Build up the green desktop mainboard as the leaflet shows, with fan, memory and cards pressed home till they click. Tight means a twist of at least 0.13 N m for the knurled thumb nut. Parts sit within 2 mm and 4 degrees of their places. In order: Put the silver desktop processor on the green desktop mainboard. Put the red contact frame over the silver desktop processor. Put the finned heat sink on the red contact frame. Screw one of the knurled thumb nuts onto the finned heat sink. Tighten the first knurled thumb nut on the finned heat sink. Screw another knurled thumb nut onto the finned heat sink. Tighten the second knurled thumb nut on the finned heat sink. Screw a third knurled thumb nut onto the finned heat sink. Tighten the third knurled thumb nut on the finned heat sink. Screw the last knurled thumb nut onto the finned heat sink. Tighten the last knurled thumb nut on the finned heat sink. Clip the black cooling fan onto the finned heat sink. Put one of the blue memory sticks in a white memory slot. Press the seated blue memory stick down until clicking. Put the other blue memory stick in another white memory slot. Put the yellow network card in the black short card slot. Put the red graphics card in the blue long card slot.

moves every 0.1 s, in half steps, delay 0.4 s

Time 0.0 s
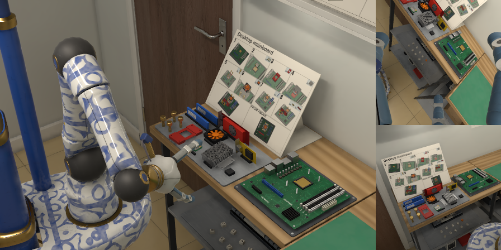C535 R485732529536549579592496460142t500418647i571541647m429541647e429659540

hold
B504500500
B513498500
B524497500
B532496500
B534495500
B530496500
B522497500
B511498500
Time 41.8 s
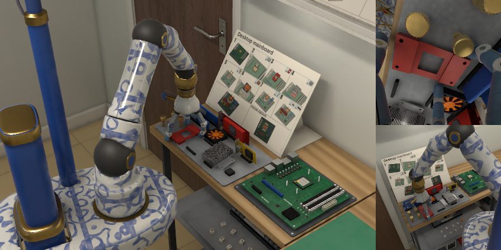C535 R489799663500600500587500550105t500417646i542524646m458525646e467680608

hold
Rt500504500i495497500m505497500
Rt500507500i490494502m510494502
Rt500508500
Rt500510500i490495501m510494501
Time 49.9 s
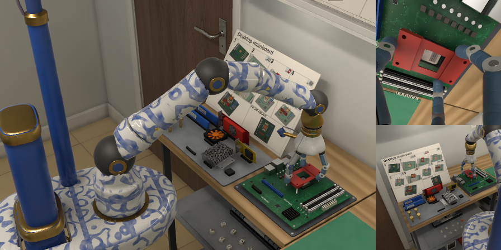C535 R580790592499600501587500549083t500429648i535516649m466519649e508693573

R500508500
R500510500
R500510500
R498510499
R498510499
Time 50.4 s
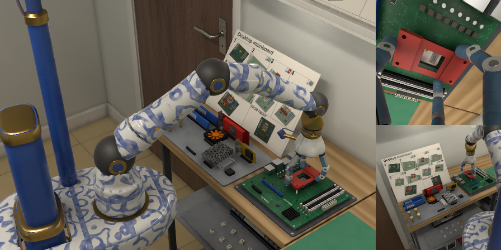C535 R580792591499600502587500549083t500429648i535516649m466519649e509694573

R500508500
R500504500
R500502500
R500502500
hold
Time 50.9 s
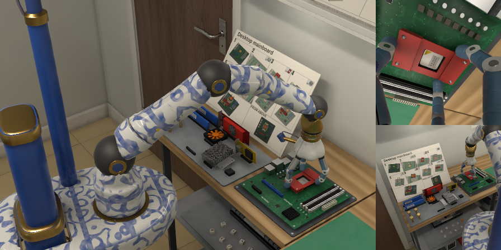C535 R580794591499600502587500549083t500429648i535516649m466519649e509695573

hold
hold
Rt500495500i510506500m487507500
Rt500501502i513508500m486508500
Rt500503503i514509500m486508500
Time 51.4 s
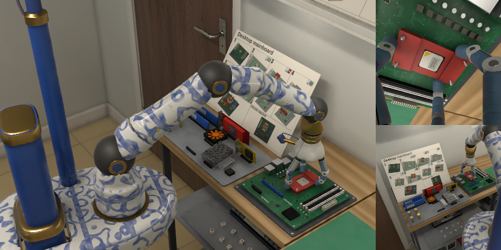C535 R580796591499600502587500549083t500429648i535516649m466519649e510696574

Rt500497500i506505498m494504498
Rt500492498i498500498m502499498
Rt500487496i495498499m505498499
Rt500491497i496499499m504498499
Rt500493498i497501499
Rt500496499m501500499
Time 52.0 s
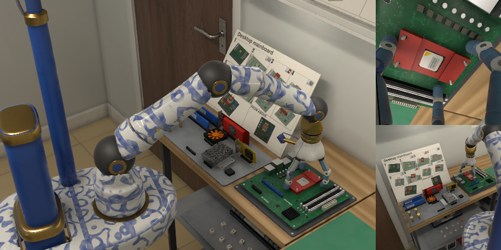C535 R580795591499600501587500549104t500427649i547524648m453526649e510696574

Rt500499500
hold
hold
R497476501502500496500t500510501
R492452503501500492500t500515501
R477446507504500482500t500514500
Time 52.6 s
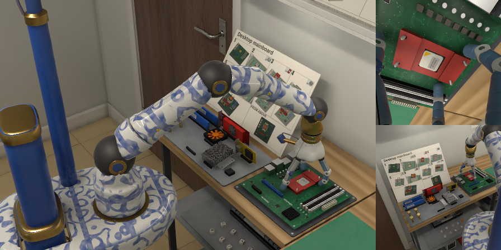C535 R580796591499600502587500549106t500414646i542524647m458524647e510696574

R466454513508498473500t500513500
R460464517508498467500t500514500
R458474516509498465500t500516500
R458482516511498466500t500505500i498499500m502499500
R458486516513498466500t500508499i490494498m511494498
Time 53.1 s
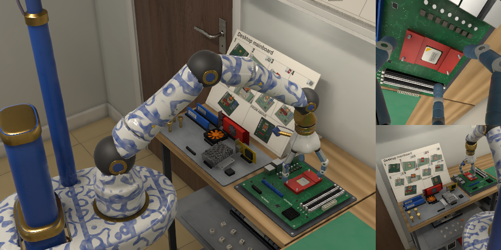C535 R577787593509599504587490549095t500430647i542524647m458524647e504687573

R458490516513496466500t500503500i501501500m499500500
R455492517513496466500t500505500i503502500
R449494521512496468500t500503500
R443494525514496469500t500503500
R429494532513494480500
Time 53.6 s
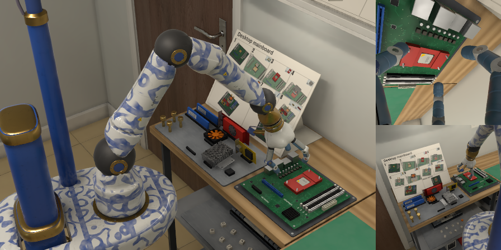C535 R567781598541590515577457548077t500447647i537521646m463521646e484671570

R417494538510492492500
R419494538505492509500
R429496536496492524500
R442498531490492533500
R452498529486494535500
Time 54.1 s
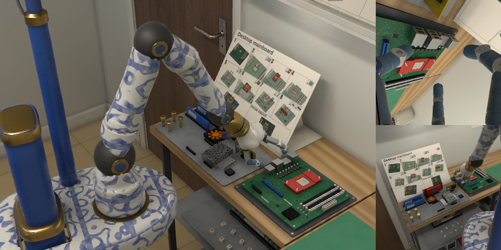C535 R550778605561575527561434544082t500451647i542524646m458524647e472665569

R455498528484494535500
R452496529484494535500
R448496529483496534500
R442496531479496532500
R436498535480496526500
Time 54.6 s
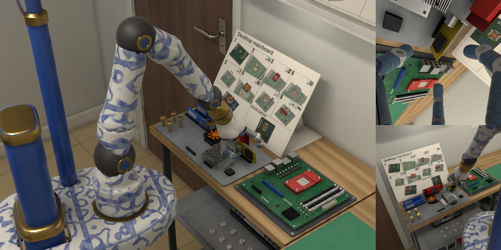C535 R533778614540588525571453552082t500451647i542524646m457524647e462662570

R437502533484496521500
R457516522490498513500
R480532511
R492534503
R497528501
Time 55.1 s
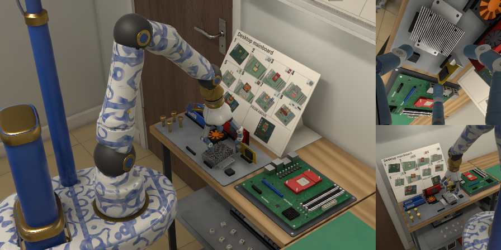C535 R516778622514598511578482560082t500451647i542524646m457524647e459662576

R500516500
hold
hold
R501514498499500502500
R503530499
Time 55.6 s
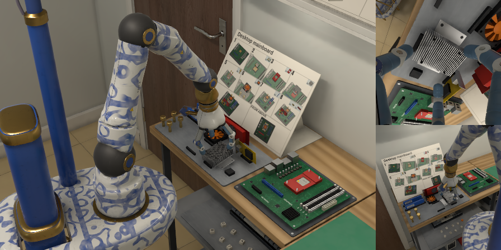C535 R511785625511599507578487561082t500451647i542524646m457524647e462664582

R503534499
R501532498
R501526498
R500520500
R500510500
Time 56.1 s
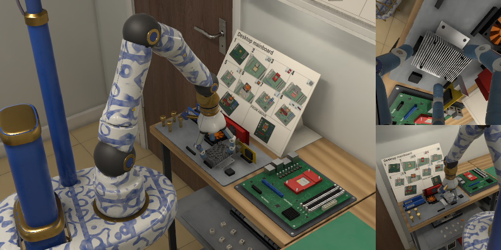C535 R511790625510599507578488561082t500451647i542524646m457524647e464666584

hold
hold
hold
Rt500505500i496497500m504498500
hold
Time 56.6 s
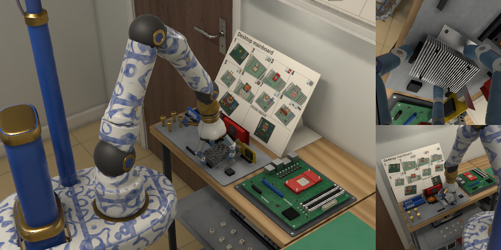C535 R512795624510599507578488561082t500451647i542524646m457524647e467668588

Rt500505500i496498500m504498500
Rt500505500i496498500m504498500
Rt500505500i496498500m505498500
Rt500505500i496498500m505497500
Rt500502500i500501500m501500500
Rt500508498i490495498m510495498
Rt500515496i480489495m519489494
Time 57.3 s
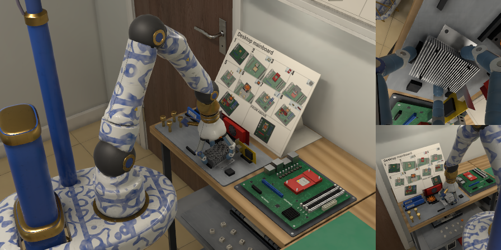C535 R512795624510599507578488561071t500457647i538522646m462522647e467668588

Rt500521493i473484490m526485490
hold
Rt500518494i474488491m526488491
Rt500516495
hold
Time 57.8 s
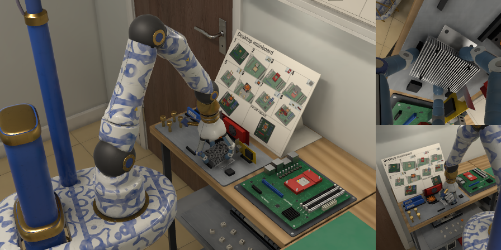C535 R511795624510599507578488561064t500462646i536520646m465520647e467668588

Ri474490491m527490491
R502490501
R502476501
R500462500
R500448500
R501438498500498500500i473491491
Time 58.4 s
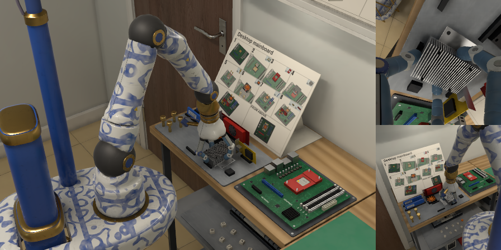C535 R511795624509599507578488561060t500465645i535518646m465518646e467668588

R501428498
R519438491499490502500
R548464476496476500500i473491491m528490491
R568486465496466500500
R569494463496462500500
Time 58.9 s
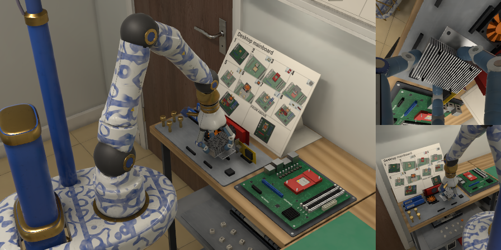C535 R512784624510599507578488562060t500465645i535518646m465519646e462664581

R564496465496462500500t500514496i472491491m529490490
R560498468494464499500
R560498470495464498500
R555498470496462498500
R555498470496462500500
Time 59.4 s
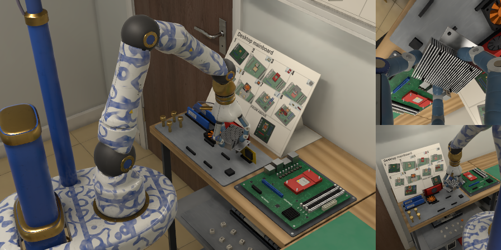C535 R524775618507600507562490578060t500466645i535519646m465519646e465664577

R555498470496464500500
R554500472497464501500
R552500471497464501500t500512496i472491490m529491490
R552500471498464499500
R552500471498462499500
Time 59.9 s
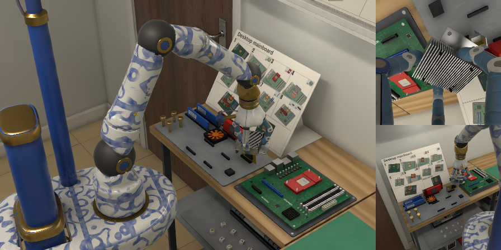C535 R540775609505600504530495595060t500466645i535520646m465520646e475668577

R555500470496462500500
R557502471496464500500
R557504471497464501500
R558504469499462502500t500511497i471492490m528491490
R560508468499464502500
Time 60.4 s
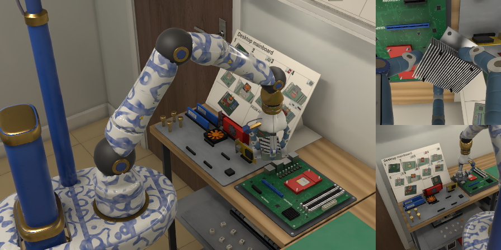C535 R555775601503600503495497600060t500466645i535520646m465520646e486673575

R560514468498466499500
R550522472498470499500
R535530481500476500500
R520532489500482500500
R509528495t500509497i471492490m529492490
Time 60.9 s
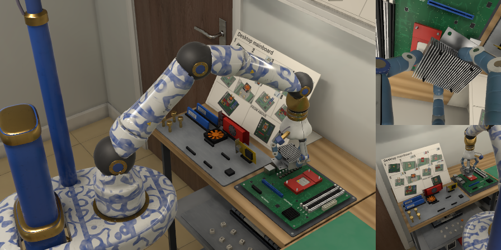C535 R571777592500600500461499592060t500467645i535520646m465520646e499682571

R501518498
hold
R498500499500500500500i471493490
hold
R499498502t500509498
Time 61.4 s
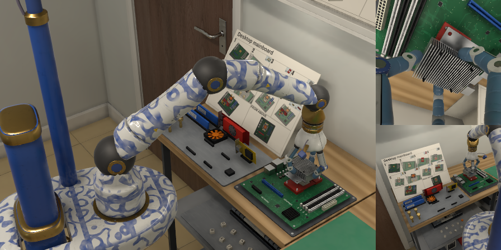C535 R579785587499600499443500582060t500467645i535520646m465520646e507691569

hold
Rt500508498m530493490
R500496500
hold
hold
hold
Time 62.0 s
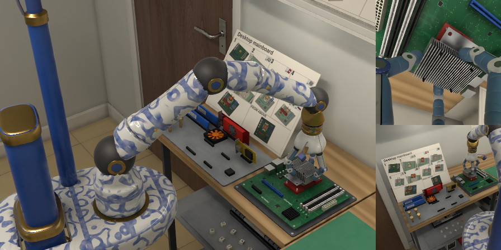C535 R579786587499600499443500582060t500467646i534521646m465520646e507691569

R500500500
R500504496503498499500t500507498
R501506494m530493490
R502506496503500499500i470493490
R500506500
R500506500
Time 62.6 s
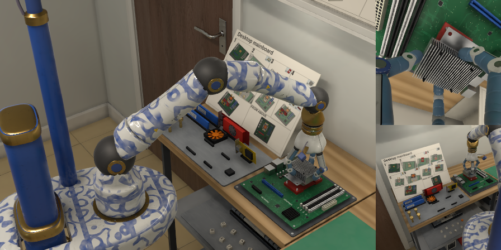C535 R579786587499600499443500582060t500467646i535521646m465521646e507691569

R500504500m530494490
R500504500
R500504500
R500506500
R500506500
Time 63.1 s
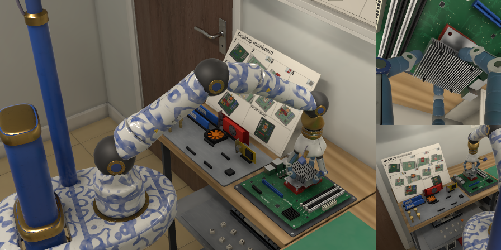C535 R579788587500600501443499582060t500467646i535521646m465521646e508691568

R498506499
R498506499
R498506499
R500504500
R500502500
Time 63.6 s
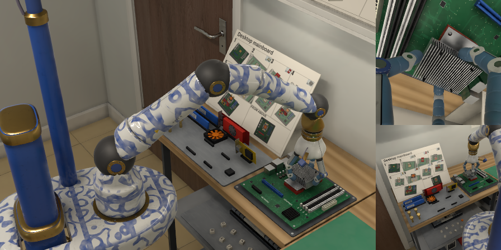C535 R580790587500600501443499582060t500467646i535521646m465521646e508692569

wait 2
R500502500t500504499i483494495m519496495
Rt500501500i497499500m503499500
Rt500499500i500501500m499500500
Rt500498500i501501500m499501500
Rt500498500i501501500m499501500
Rt500497500i501501500m499502500
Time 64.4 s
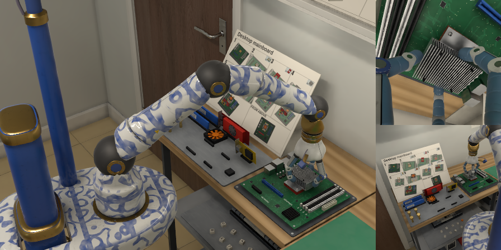C535 R579792587500600501443499582062t500466646i536521646m464521647e509693569

Rt500492500i504503500m495503500
Rt500492500i505503500
Rt500494500i503502500m497501500
Rt500497501i500499500m501499500
Ri498499500
hold
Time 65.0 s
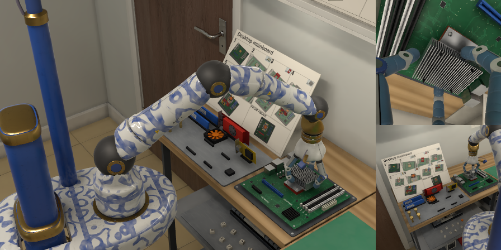C535 R579792587500600501443499582072t500460646i539523646m460524647e509693569

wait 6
R494476504499500497500t500505500i496498500m504498500
R484450511501500494500t500510500i492495500m509495500
R465442528504500486500t500512500i490494500m510494500
R447450544507500479500t500513500i490494500m510494500
R430462558510500472500t500513500i490494500m511494500
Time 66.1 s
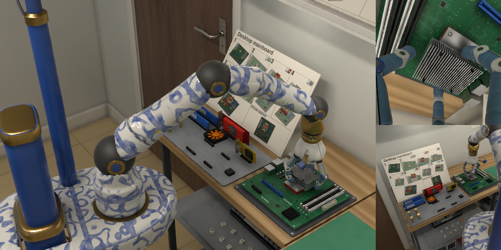C535 R579792587500600501443499582075t500455647i539523646m460523647e509693569

R421472563514500469500t500506500i490494500m511494500
R418480566517500468500t500506500i495497500m505497500
R417488568520500470500i496497500m505497500
R416492570523500473500t500503499i498499499m503498499
R417494568522498479500t500506497i493496497m508495497
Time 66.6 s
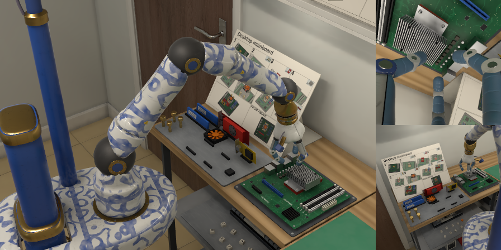C535 R567779598520598507443505582041t500474647i526515647m474515647e493676569

R418496571521496487500t500501500i499500500m501499500
R420496571517496497500t500499501i500500501
R420498571514496504500
R420498571511496509500
R422498572506496516500
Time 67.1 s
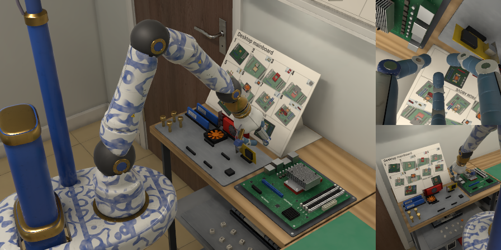C535 R545776618543587525444503583024t500480645i518511645m483510645e470664571

R422498572499496522500
R420498576491498525500e486504531
R420498576485498528500e492510542
R423498575481498529500
R425498574476498529500
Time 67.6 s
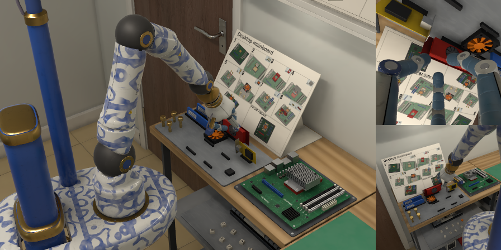C535 R523775638536587535442491581028t500478647i519511646m481511647e461662575

R424498576472498527500
R422500577470498522500
R427500570475500517500
R435502561479500513500
R457516542488500508500
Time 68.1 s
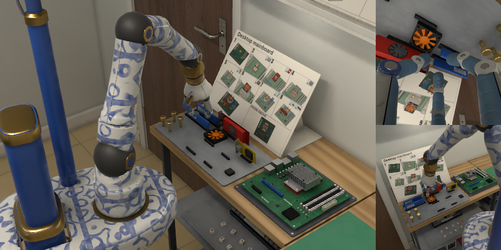C535 R501775658512597519444491582028t500478647i519511646m481511647e459665587

R476532524495500502500
R490536508
R497530501
R501518498
hold
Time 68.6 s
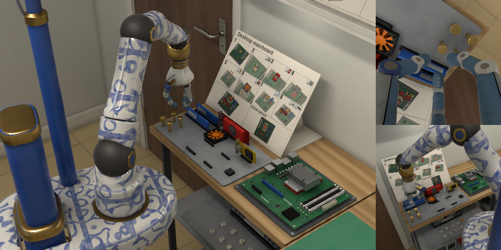C535 R484777673501600500444501583028t500478647i519511646m481511647e460675604

hold
hold
R500512500501500503500
R499526497
R499530497
R498528499
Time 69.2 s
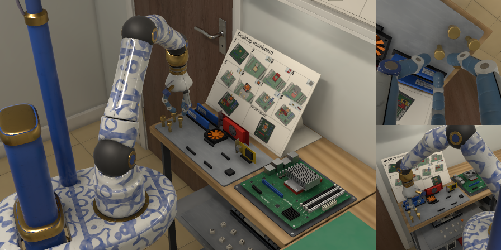C535 R483783673501600499444501583028t500478647i519511646m481511647e460678607

R498522499
R500516500
hold
hold
hold
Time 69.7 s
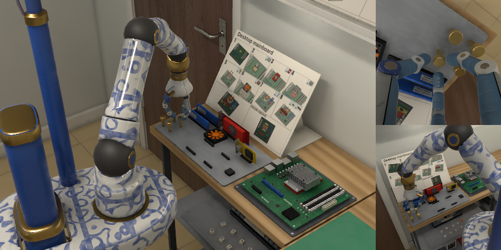C535 R483789673500600500444500583028t500478647i519511646m481511647e462680609

R498502499501498498500t500505500i496498500m504497500
hold
Rt500506500i496497500m505497500
R500500500t500505500i496497500m505498500
Rt500505500i496497500m505498500
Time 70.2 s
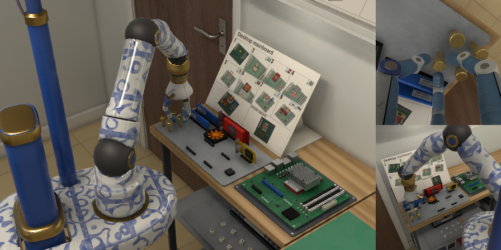C535 R483791673500600500444500583028t500478647i519511646m481511647e462681610

Rt500502498i497499498m503498498
Rt500505497i493496496m507495496
Rt500508495i489494493m511493493
Rt500509496i489494494
hold
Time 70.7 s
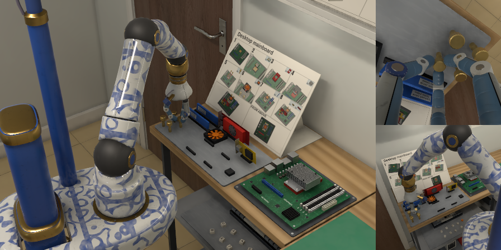C535 R483791673500600500443500582017t500485647i515509647m486508648e462680610

R500496500
R500486500
R501472498
R504460495
R509452489e490480478
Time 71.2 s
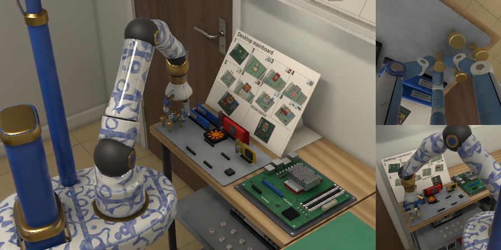C535 R483791673500600500443500582015t500486646i514508646m486507646e462681610

R521448477500498500500
R533448465500496500500
R549456450
R560466439497496501500
R565474433497496501500
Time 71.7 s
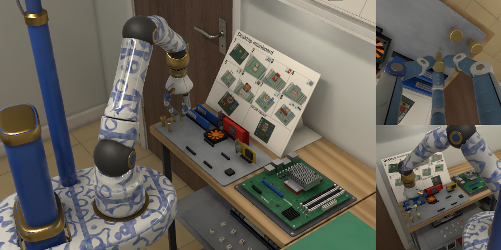C535 R484783672500600500443500582015t500486646i514508646m486507646e460677606

R567480429500496500500
R568486427500496500500
R569490428498496499500
R569492430498494499500m511495494
R569494428
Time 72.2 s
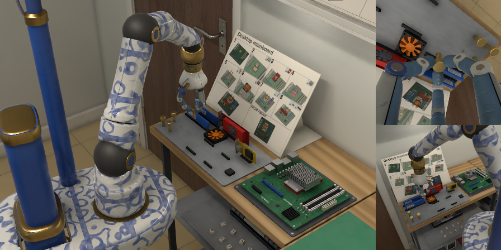C535 R497772658500600500441500580015t500486646i514508646m486507646e463670595

R569494428498496499500
R569496428498494499500
R569498430500494500500
R569498430500496500500
R569498428498496499500
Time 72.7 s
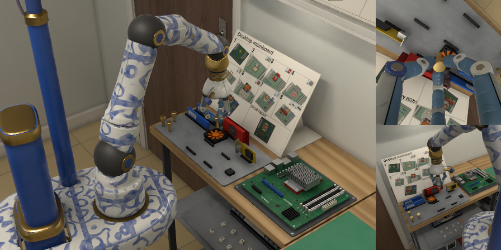C535 R516769638500600500437500578015t500486646i514508646m487507646e468667585

R568498427498496499500e525506489
R568498427500496500500e526508490
R569498428501496498500
R571500429499496497500
R569500428498496499500
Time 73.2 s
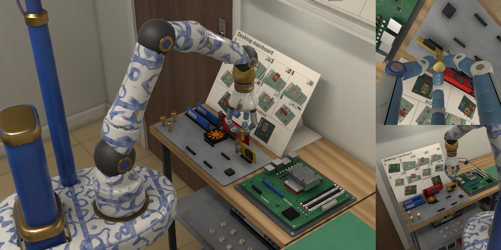C535 R535769618500600500433500575015t500486646i514508646m487507646e475668579

R566500431500496500500
R562502436
R545518452499498497500
R526536472
R511546490
